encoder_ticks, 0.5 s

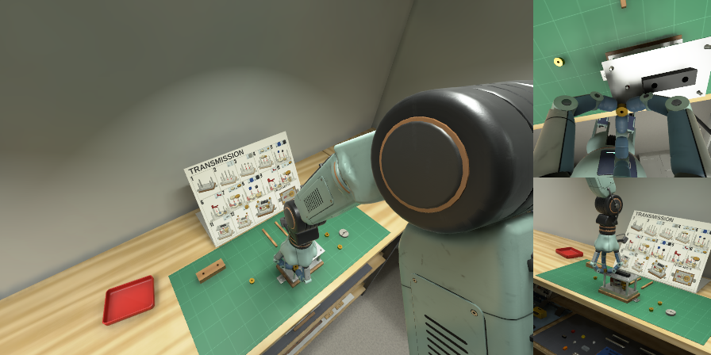R joints -12 20 124 -4 28 119, 372 80 83, 0 0 -100, -23 -97 0, 16, tips 0 -16 132, 13 8 132, -15 8 132. Torso joints 269. Base. Camera 57 201 724, 75 -8 -66, -11 -99 0
1915,2281,3455,2001,2365,3398,16,0,-16,132,13,8,132,-15,8,132,269,0,0,2048

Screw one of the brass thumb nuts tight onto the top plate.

1916,2276,3455,2007,2367,2613,17,0,-17,132,15,8,131,-14,7,132,269,0,0,2048
